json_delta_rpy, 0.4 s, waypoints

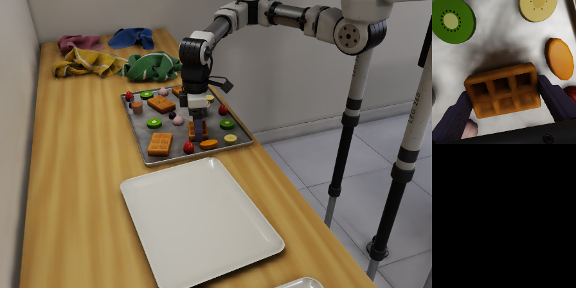R 683 0 23, 1 0 -100, 7 100 0, 81. Base. Camera 799 929 583, -15 -82 -55, -98 19 -2

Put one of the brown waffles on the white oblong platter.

{"arm": {"position": {"x": 0.1, "y": -0.2, "z": 0.0}, "rotation": {"roll": 0.0, "pitch": -0.1, "yaw": 0.0}, "grip": 0.70}, "base": {"forward": -0.1, "left": 0.0, "turn_left": 0.0}}
